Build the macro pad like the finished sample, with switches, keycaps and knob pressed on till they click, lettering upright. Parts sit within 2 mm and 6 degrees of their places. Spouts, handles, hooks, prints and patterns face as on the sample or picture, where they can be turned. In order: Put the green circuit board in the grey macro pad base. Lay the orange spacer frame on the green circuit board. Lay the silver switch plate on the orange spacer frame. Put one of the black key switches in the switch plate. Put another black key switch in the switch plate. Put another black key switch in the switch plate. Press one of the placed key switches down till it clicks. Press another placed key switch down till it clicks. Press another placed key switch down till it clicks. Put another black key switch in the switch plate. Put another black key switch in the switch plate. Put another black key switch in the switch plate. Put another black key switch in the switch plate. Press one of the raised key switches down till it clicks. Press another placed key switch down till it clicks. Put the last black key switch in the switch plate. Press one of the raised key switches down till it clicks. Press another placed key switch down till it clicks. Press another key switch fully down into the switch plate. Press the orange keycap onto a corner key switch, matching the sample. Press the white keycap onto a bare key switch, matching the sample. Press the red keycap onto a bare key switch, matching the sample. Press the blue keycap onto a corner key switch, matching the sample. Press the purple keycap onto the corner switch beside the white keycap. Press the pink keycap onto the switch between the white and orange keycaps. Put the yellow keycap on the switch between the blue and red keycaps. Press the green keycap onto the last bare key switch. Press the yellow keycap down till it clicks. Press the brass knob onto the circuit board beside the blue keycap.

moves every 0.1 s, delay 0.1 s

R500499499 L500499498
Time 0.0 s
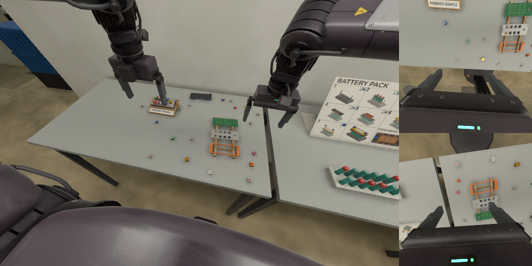C552 R557589332500600500403500524110e596507268 L459570339500600500597500476110e411496280 E515551

R500497499 L500497498
R501492498e499493502 L501491499e503492503
R501484498e500485502 L501484499e502483503
R500478498e499479502 L501478498e502478502
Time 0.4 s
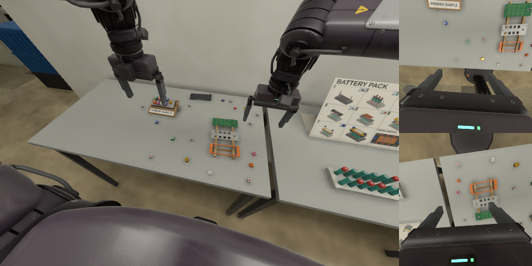C552 R558588332500600500403500524110e596508267 L459570339500600500597500476110e411497280 E515551

R500474498e497478501 L500474498e504477501
R500474499e497479501 L500474498e504478501
R500478499e498481502 L500478499e503480502
R501482499e499482502 L501481499e503480503
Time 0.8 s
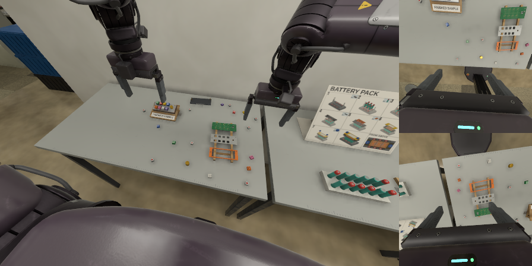C552 R557587332500600500403500524110e596507267 L459568339500600500597500475110e412496280 E515551

R501481499e499481502 L501481499e503480503
R501479498e499481502 L501479498e502480502
R500479498e499481502 L500479498e502480502
R500481498e499481502 L500481498e502480503
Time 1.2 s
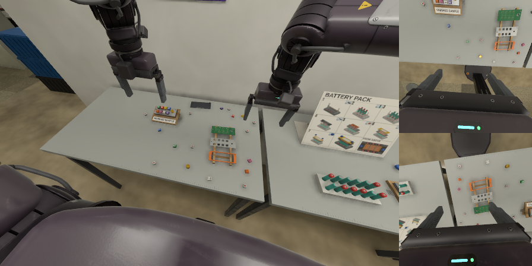C552 R557587332500600500403500524110e596507267 L459568339500600500597500476110e412496279 E515551

R500486498e500483503 L500485498e501482505
R501493498e500490503 L500492499e501489505
R501498499 L501498499
hold
